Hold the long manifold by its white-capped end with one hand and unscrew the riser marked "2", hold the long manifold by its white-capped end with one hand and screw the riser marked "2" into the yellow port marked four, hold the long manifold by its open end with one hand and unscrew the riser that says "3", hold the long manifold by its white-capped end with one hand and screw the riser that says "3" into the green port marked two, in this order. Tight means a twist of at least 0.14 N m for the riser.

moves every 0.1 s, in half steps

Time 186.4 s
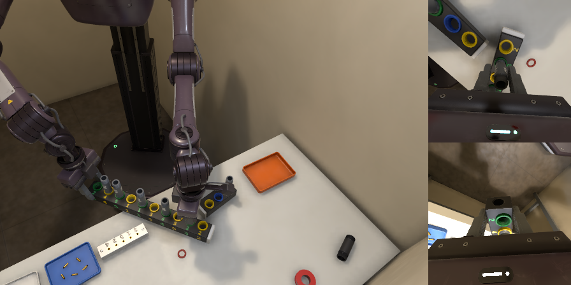C550 R427698365523597492534500594045e357612419 L498686342501600500475500403030e488632433

L497498503499608502470
L497496503500568500500
hold
hold
hold
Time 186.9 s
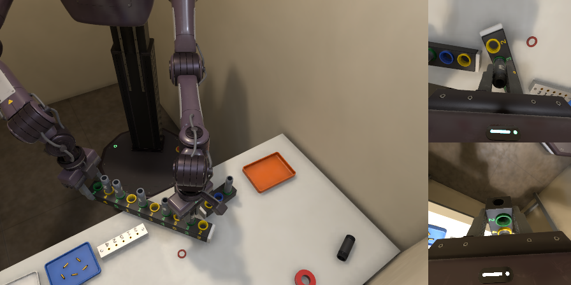C550 R427698365523597492533500594045e357612419 L498686342500600500430500429020e489632433

L501498503500500500500
L501498503500492500500
L501498503500450500500
L499498504500404500500
L499498504500386500500
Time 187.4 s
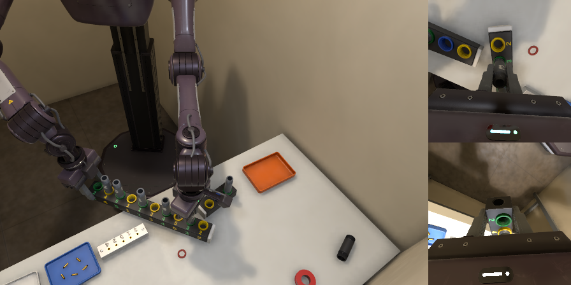C550 R427698365523597492533500594045e357612419 L498686342500600500460500408020e488632433

L499498504500382500500e487486483
L499498504500382500500
L499498504500384500500
L499498502500384500500
L499498502500382500500
